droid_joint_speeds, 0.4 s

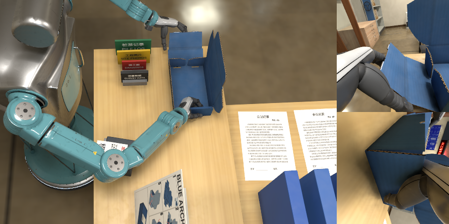R joints 74 22 -92 75 56 -16 -42, 627 1 23, 72 9 -69, -9 100 3, 3, tips 13 36 124, 20 53 125, 5 55 125. L joints 8 53 -17 125 14 -58 91, 499 298 60, 38 -40 -83, -81 -58 -9, 89, tips 15 5 125, 22 -99 126, 4 -99 125. Torso joints 275. Base. Camera 476 -663 1453, 2 41 -91, 99 10 6

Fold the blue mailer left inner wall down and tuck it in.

[0.00, 0.00, 0.00, 0.00, 0.00, 0.00, 0.00, 1.00, 0.000, 0.000, 0.000, 0.000, 0.000, 0.000, 0.000, 0.000, 0.000, 0.47, -0.46, -0.55, 0.13, -0.73, -0.75, -0.38, 0.08, 0.000, 0.000, 0.000, 0.000, 0.000, 0.000, 0.000, 0.000, 0.000, 0.000, 0.000, 0.000, 0.000]
